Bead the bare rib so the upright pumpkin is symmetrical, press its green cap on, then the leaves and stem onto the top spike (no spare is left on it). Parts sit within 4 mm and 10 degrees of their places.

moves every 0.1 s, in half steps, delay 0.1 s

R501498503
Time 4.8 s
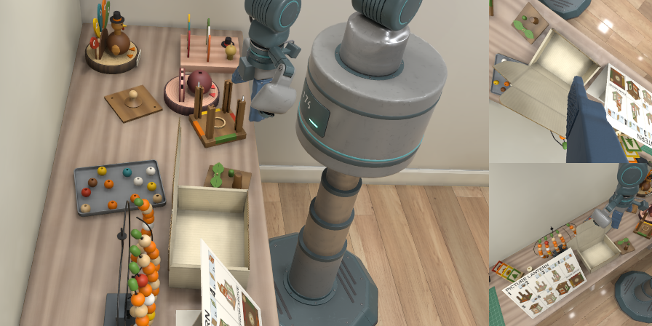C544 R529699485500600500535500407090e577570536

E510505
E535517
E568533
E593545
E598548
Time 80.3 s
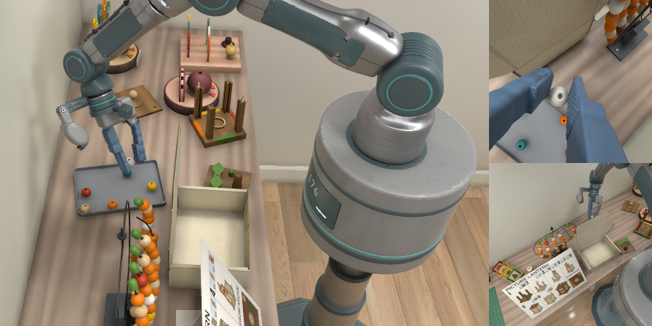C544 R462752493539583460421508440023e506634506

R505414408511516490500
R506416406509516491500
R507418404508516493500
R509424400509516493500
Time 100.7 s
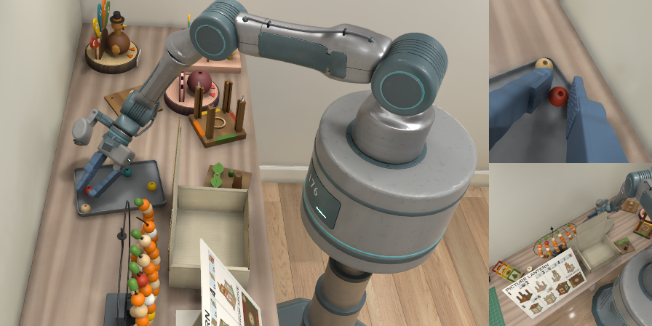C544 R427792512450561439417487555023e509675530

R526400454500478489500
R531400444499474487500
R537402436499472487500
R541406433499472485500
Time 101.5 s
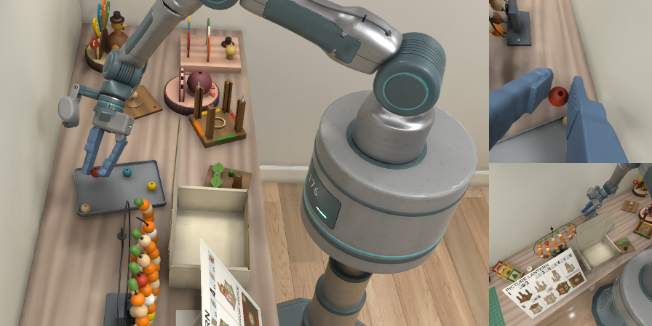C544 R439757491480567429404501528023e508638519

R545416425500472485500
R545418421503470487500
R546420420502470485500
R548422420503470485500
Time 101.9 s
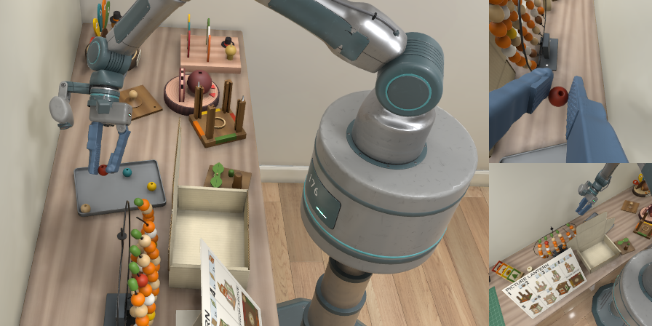C544 R447741476500569428401510509023e510625509

R547424419503472485500
R546426417503470485500
R545432414505470483500
R547440411506468481500
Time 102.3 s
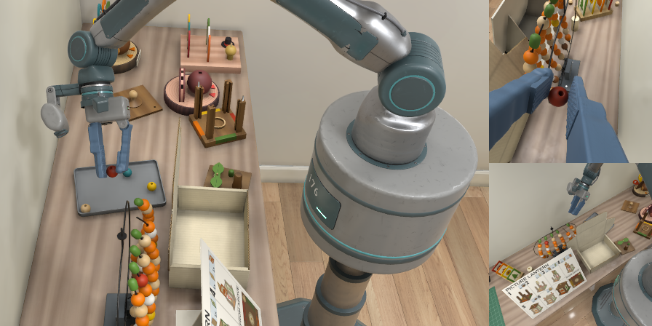C544 R456726460521570432402519490023e512616497

R548456406506468479500
R546474406506468479500
R542502413507470480500
R537526426505474482500
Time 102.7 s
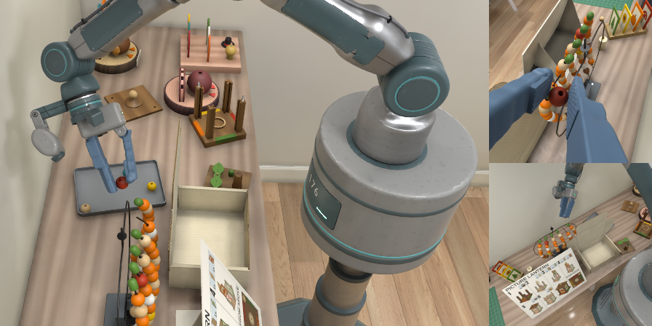C544 R465717442544569443410533471023e512615483

R527536451502480486500
R518532474502488490500
R512524494500494494500
R512518502500498498500
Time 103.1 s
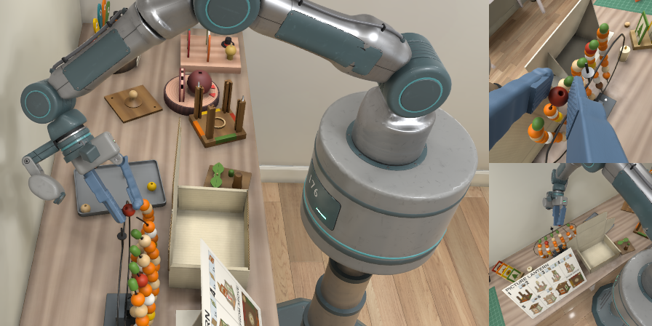C544 R470723431559565452420543459023e508625474

hold
R504502502
hold
hold
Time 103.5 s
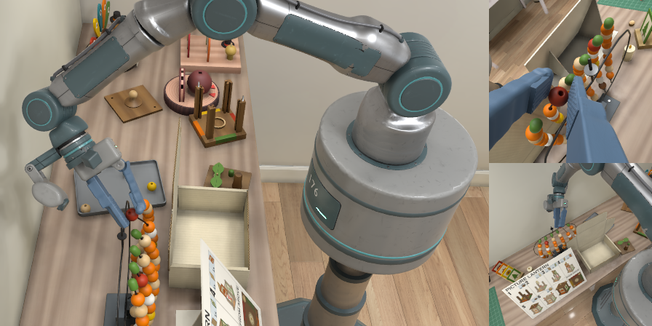C544 R471726432560565453420544459023e508626474

hold
R506502502
R508506504
R510508506
R510508504
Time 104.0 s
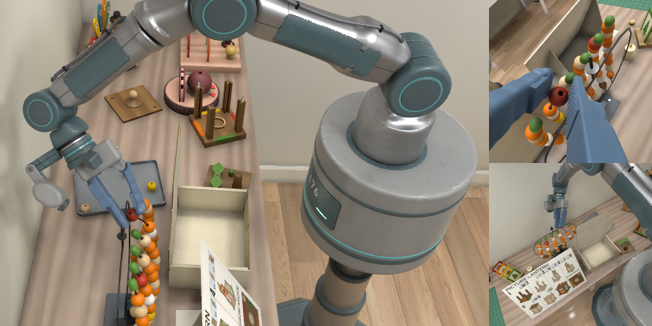C544 R472727432560565453420544459023e507627474

R510510504
R510510504
R506506504
hold
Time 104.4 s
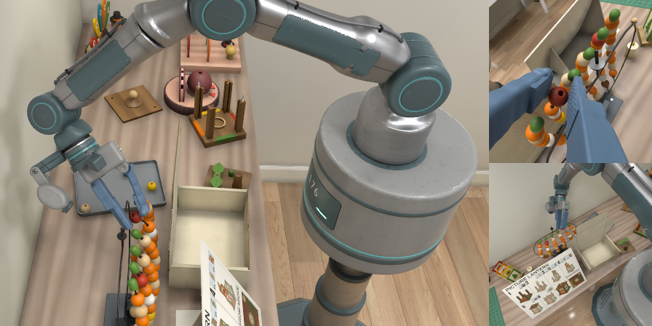C544 R473729433560564453420544459023e507627475

hold
R504498500
hold
R504498500500500500510
R502496500500500500506
hold
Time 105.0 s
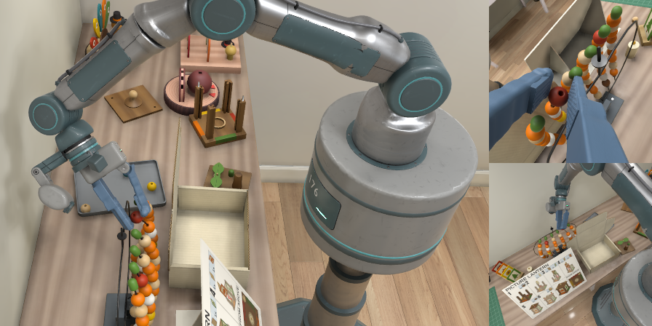C544 R473729434560565453420544459024e507627475

hold
R504498498
hold
hold
hold
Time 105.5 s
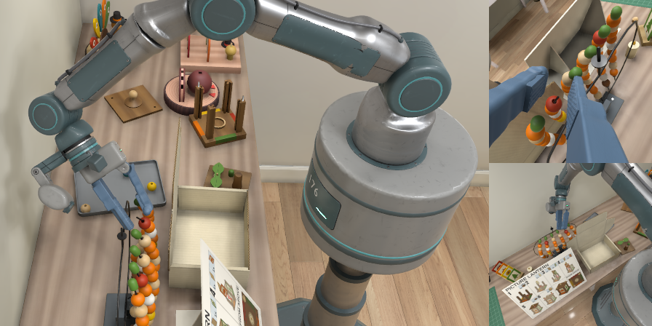C544 R473729433560564453420544459029e507627475

R494474492500500500493
R490450488500498502500
R504424498498492510500
R530416520496482518500
R552418550495472522500
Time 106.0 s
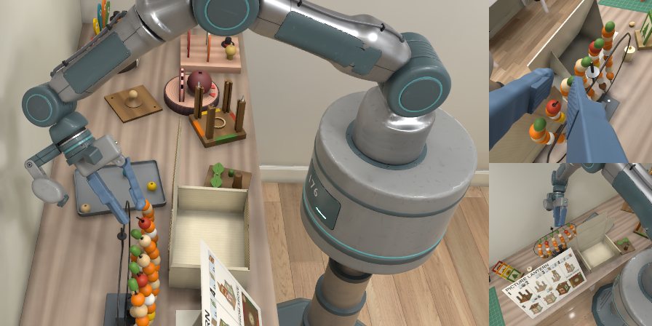C544 R472722432560566454420542457022e509622474

R566432572494466521500
R574452587494464519500
R575466595494464519500
R577484600497464518500
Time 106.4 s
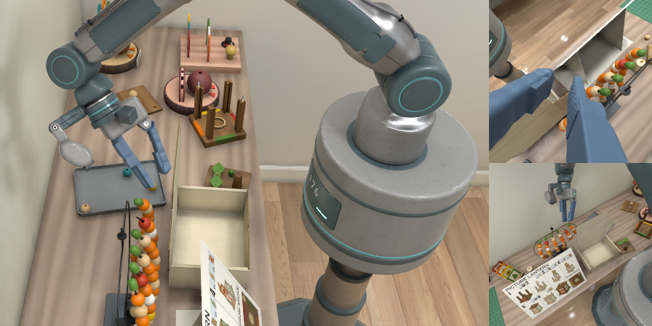C544 R484708445558573463426528439022e521603478

R578498601498464517500
R577516598497464515500
R574530597498464516500
R573542595496464516500
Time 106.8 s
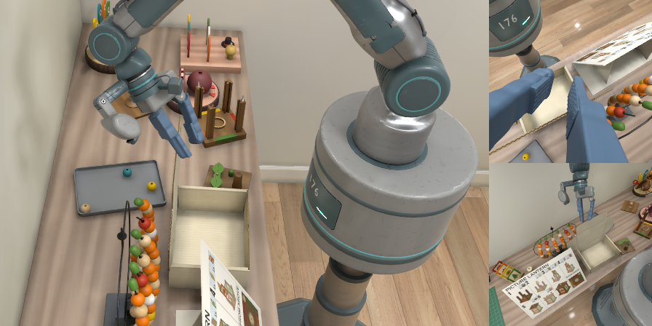C544 R498707465556579474439517422022e531591485

R574546593496464517500
R571552592497464515500
R568558589498464516500
R564564588497466515500
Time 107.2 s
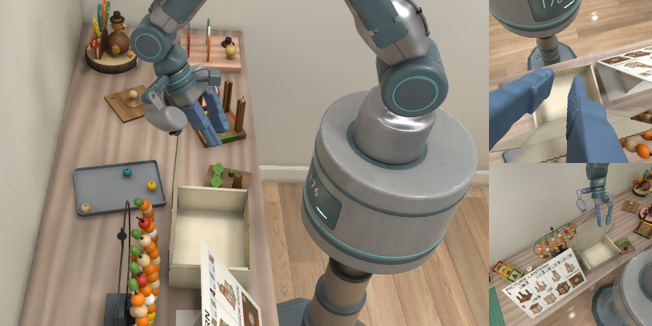C544 R512717484552584484458508409022e536587491

R561568586496466515500
R556574586495466515500
R548578584494468514500
R538584582493468514500
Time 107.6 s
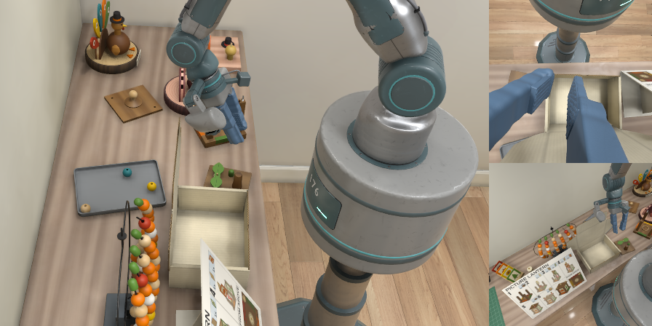C544 R523730501546589492480501402022e535588499

R530590578494470513500
R521594576495470512500
R512598574494470512500
R504600572494470512500
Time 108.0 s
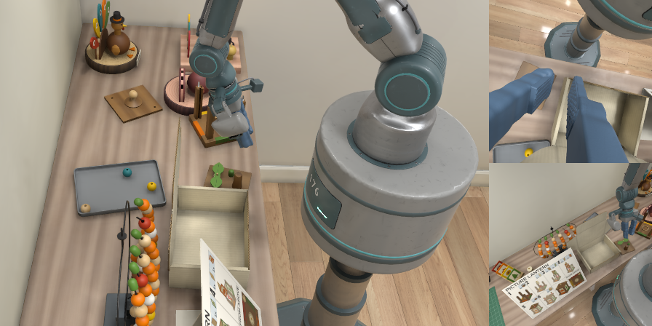C544 R529748517539592496501495400022e529598512

R502604568493470511500
R499606564492470511500
R496604558494472511500
R495594548495478511500
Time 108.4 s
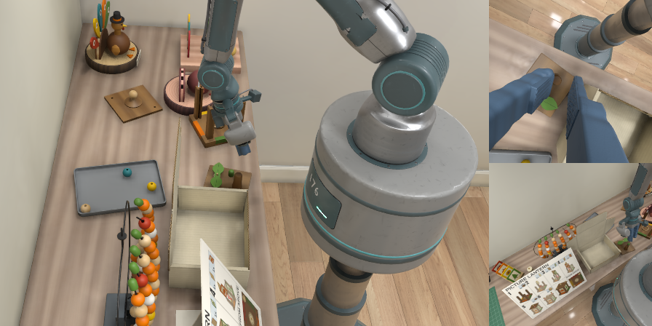C544 R529768531534594497522490403022e522614526

R497580535495482509500
R500560519497490508500
R500542506500496504500
R502520501
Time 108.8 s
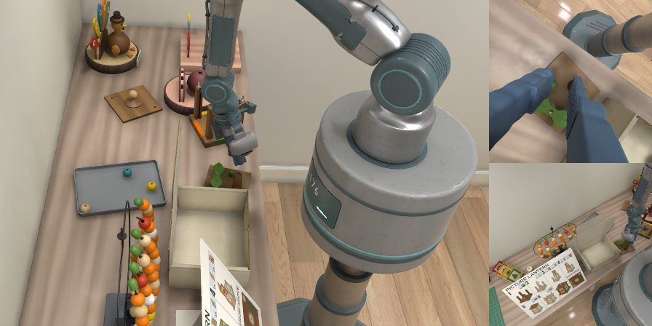C544 R528785539529596497534487407022e519629535

hold
hold
R503498499
hold
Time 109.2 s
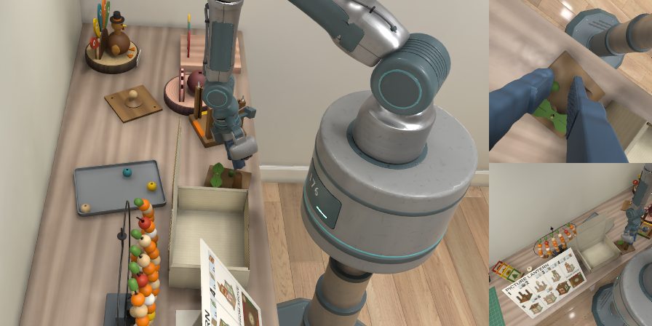C544 R528787539528596498535488407022e519631536

hold
R500516504
R499534508
R501544507
R501540503
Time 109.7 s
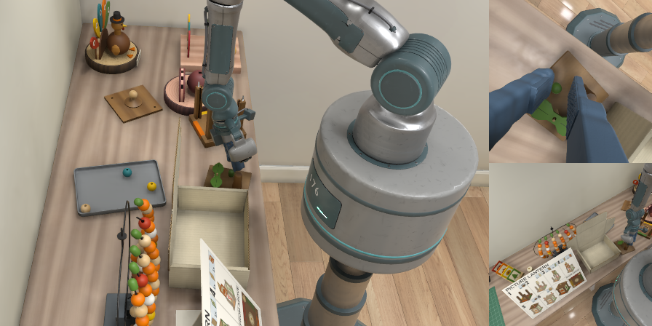C544 R527791540528596498534488407022e518635537

R503532499
R503524499
hold
hold
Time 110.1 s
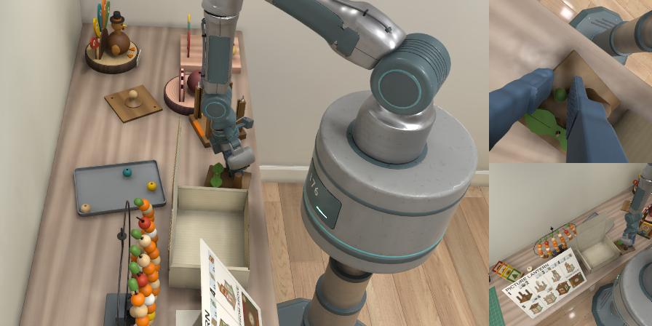C544 R527798540528596498534488407022e516642538

hold
R503498499
hold
hold
R503498499500500500478
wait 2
